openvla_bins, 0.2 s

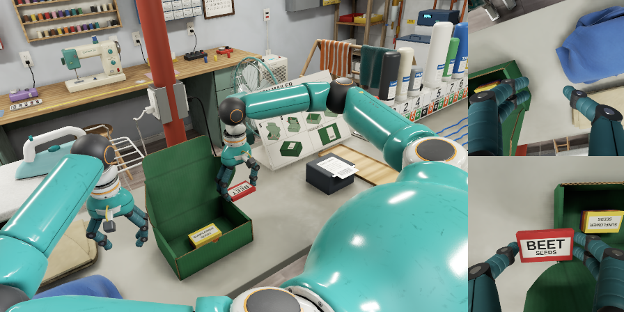R 16 92 949, 9 87 48, -82 34 -46, 77, tips 0 -48 146, 12 47 147, -12 47 147. L -245 187 731, 4 82 57, -97 17 -17, 50, tips 0 34 146, 12 -33 146, -12 -32 146. Base. Camera 674, -9 -86 -49

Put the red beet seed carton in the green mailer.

102 141 109 128 129 128 126 128 128 128 128 128 128 128 128 128 128 128 128 128 128 128 101 128 128 128 128 128 128 128 128 128 128 128 128
